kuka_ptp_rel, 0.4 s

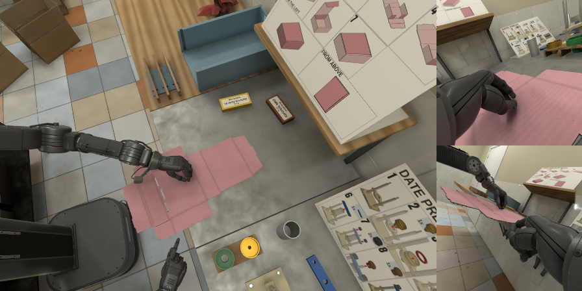R joints 23 34 -15 68 106 -61 -64, 559 -235 793, 12 58 -81, 64 57 51, 0, tips 26 68 78, 18 92 103, 4 25 64, -7 20 67, -15 26 79. L joints 40 9 -41 71 23 -37 34, 668 -15 837, 27 -44 -86, -92 13 -36, 2, tips 13 -33 104, 18 -48 105, 4 -47 105, -10 -48 101, -23 -50 92. Torso joints 688. Base. Camera 724 -269 1641, 11 39 -92, 95 -31 -2

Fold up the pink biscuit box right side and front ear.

R: PTP_REL {A1 0.37, A2 -0.53, A3 -1.81, A4 5.07, A5 -3.07, A6 2.58, A7 5.70}
R: SET_middle({middle_x 0.0, middle_y 2.6, middle_z -5.1})
R: SET_ring({ring_x 0.1, ring_y 1.4, ring_z -5.0})
R: SET_little({little_x -0.1, little_y -1.0, little_z -2.6})
L: PTP_REL {A1 0.03, A2 -0.01, A3 -0.01, A4 -0.07, A5 0.04, A6 0.02, A7 -0.02}
L: GRIP(11.0)
L: SET_thumb({thumb_x 0.3, thumb_y 2.3, thumb_z 0.6})
L: SET_ring({ring_x -0.6, ring_y -1.2, ring_z 0.7})
